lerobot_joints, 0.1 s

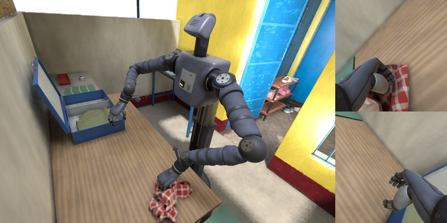R joints 53 56 -75 121 36 -61 52, 480 -173 182, -1 0 -100, 94 33 -1, 50, tips 15 14 125, 21 79 126, 4 79 125, -13 80 121, -28 82 109. L joints 55 61 -113 112 -5 -43 95, 397 255 15, 0 0 -100, -98 19 0, 0, tips 15 -40 122, 16 -55 123, 7 -43 73, -10 -40 64, -21 -39 58. Torso joints 822. Base. Camera 714 687 806, -49 -70 -52, -84 53 7
{"right_j1.pos": 53.2, "right_j2.pos": 56.2, "right_j3.pos": -75.4, "right_j4.pos": 121.3, "right_j5.pos": 36.2, "right_j6.pos": -61.3, "right_j7.pos": 52.2, "right_grip.pos": 52, "right_thumb_x.pos": 15.1, "right_thumb_y.pos": 14.3, "right_thumb_z.pos": 124.6, "right_index_x.pos": 21.3, "right_index_y.pos": 79.4, "right_index_z.pos": 125.6, "right_middle_x.pos": 3.9, "right_middle_y.pos": 79.1, "right_middle_z.pos": 125.5, "right_ring_x.pos": -13.0, "right_ring_y.pos": 80.1, "right_ring_z.pos": 121.5, "right_little_x.pos": -27.7, "right_little_y.pos": 81.6, "right_little_z.pos": 109.3, "left_j1.pos": 54.8, "left_j2.pos": 61.2, "left_j3.pos": -113.1, "left_j4.pos": 111.9, "left_j5.pos": -5.0, "left_j6.pos": -42.8, "left_j7.pos": 95.5, "left_grip.pos": 0, "left_thumb_x.pos": 15.1, "left_thumb_y.pos": -39.6, "left_thumb_z.pos": 122.2, "left_index_x.pos": 16.5, "left_index_y.pos": -54.9, "left_index_z.pos": 123.2, "left_middle_x.pos": 6.6, "left_middle_y.pos": -43.3, "left_middle_z.pos": 72.6, "left_ring_x.pos": -9.6, "left_ring_y.pos": -39.9, "left_ring_z.pos": 64.4, "left_little_x.pos": -21.0, "left_little_y.pos": -39.1, "left_little_z.pos": 58.2, "t1.pos": 821.8, "forward.pos": 0.0, "left.pos": 0.0, "turn_left.pos": 0.0}

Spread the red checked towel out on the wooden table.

{"right_j1.pos": 53.2, "right_j2.pos": 56.2, "right_j3.pos": -75.4, "right_j4.pos": 121.3, "right_j5.pos": 36.3, "right_j6.pos": -61.3, "right_j7.pos": 52.2, "right_grip.pos": 52, "right_thumb_x.pos": 15.2, "right_thumb_y.pos": 14.6, "right_thumb_z.pos": 124.6, "right_index_x.pos": 21.3, "right_index_y.pos": 79.6, "right_index_z.pos": 125.6, "right_middle_x.pos": 4.0, "right_middle_y.pos": 78.5, "right_middle_z.pos": 125.5, "right_ring_x.pos": -13.0, "right_ring_y.pos": 80.3, "right_ring_z.pos": 121.5, "right_little_x.pos": -27.6, "right_little_y.pos": 82.0, "right_little_z.pos": 109.3, "left_j1.pos": 54.6, "left_j2.pos": 61.3, "left_j3.pos": -113.1, "left_j4.pos": 112.0, "left_j5.pos": -5.1, "left_j6.pos": -42.7, "left_j7.pos": 95.5, "left_grip.pos": 0, "left_thumb_x.pos": 16.1, "left_thumb_y.pos": -44.9, "left_thumb_z.pos": 121.4, "left_index_x.pos": 16.9, "left_index_y.pos": -52.3, "left_index_z.pos": 122.4, "left_middle_x.pos": 6.1, "left_middle_y.pos": -43.5, "left_middle_z.pos": 73.1, "left_ring_x.pos": -9.6, "left_ring_y.pos": -40.0, "left_ring_z.pos": 65.0, "left_little_x.pos": -20.8, "left_little_y.pos": -39.2, "left_little_z.pos": 58.9, "t1.pos": 821.7, "forward.pos": 0.0, "left.pos": 0.0, "turn_left.pos": 0.0}
